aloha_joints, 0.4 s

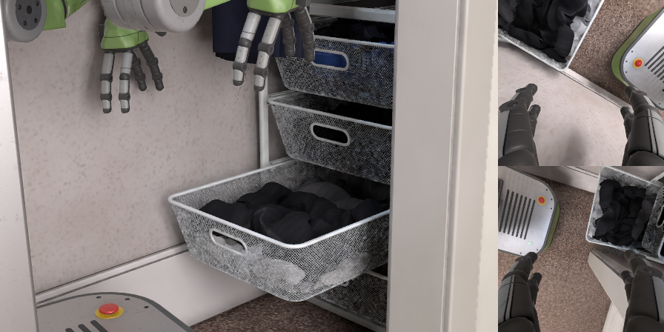R joints -22 -39 69 85 136 138 131, 379 -37 666, 7 18 -98, 92 36 13, 126, tips 18 -74 147, 18 74 147, -18 74 147, -18 -74 147. L joints 32 -35 37 105 50 -129 52, 314 325 568, 9 -2 -100, -80 -60 -6, 126, tips 18 74 147, 18 -74 147, -18 -74 147, -18 74 147. Torso joints 482. Camera -368 -1058 897, 54 79 -30, 82 -57 -2
[0.557, -0.613, 0.650, 1.832, 0.876, -2.256, 0.910, 1.00, 0.018, 0.074, 0.147, 0.018, -0.074, 0.147, -0.018, -0.074, 0.147, -0.018, 0.074, 0.147, -0.391, -0.672, 1.213, 1.486, 2.367, 2.413, 2.292, 1.00, 0.018, -0.074, 0.147, 0.018, 0.074, 0.147, -0.018, 0.074, 0.147, -0.018, -0.074, 0.147, 0.482]

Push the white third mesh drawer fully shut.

[0.557, -0.618, 0.664, 1.831, 0.885, -2.270, 0.920, 1.00, 0.018, 0.074, 0.147, 0.018, -0.074, 0.147, -0.018, -0.074, 0.147, -0.018, 0.074, 0.147, -0.389, -0.674, 1.225, 1.486, 2.355, 2.430, 2.279, 1.00, 0.018, -0.074, 0.147, 0.018, 0.074, 0.147, -0.018, 0.074, 0.147, -0.018, -0.074, 0.147, 0.437]
